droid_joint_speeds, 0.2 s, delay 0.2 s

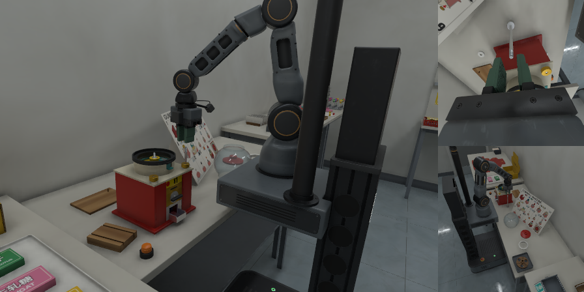R joints -23 3 131 0 46 -61, 354 124 211, -1 0 -100, -99 11 1, 22. Torso joints 475. Base. Camera -221 855 464, 50 -82 -29, -85 -53 5

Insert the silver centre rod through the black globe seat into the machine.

[0.01, 0.26, 0.08, 0.00, -0.34, -0.01, 0.77, 0.000, 0.000, 0.000, 0.00]
